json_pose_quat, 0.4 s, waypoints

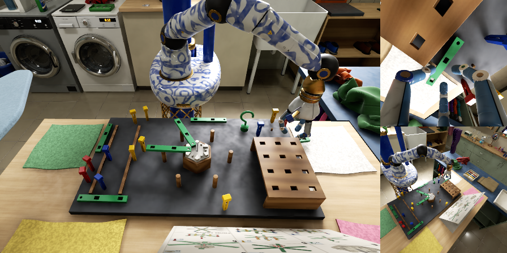R 412 440 65, 0 0 -100, -98 -20 0, 37, tips 0 -27 147, 23 13 147, -23 14 146. Base. Camera 966 90 614, -73 -2 -69, -2 100 -1
{"arm": {"position": [0.412, 0.440, 0.065], "rotation": [0.002, 0.775, -0.633, 0.000], "gripper": 0.037, "thumb": [0.000, -0.027, 0.147], "index": [0.023, 0.013, 0.147], "middle": [-0.023, 0.014, 0.146]}, "base": [0.000, 0.000, 0.000]}

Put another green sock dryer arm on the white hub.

{"arm": {"position": [0.410, 0.446, 0.032], "rotation": [-0.002, 0.764, -0.645, 0.001]}}
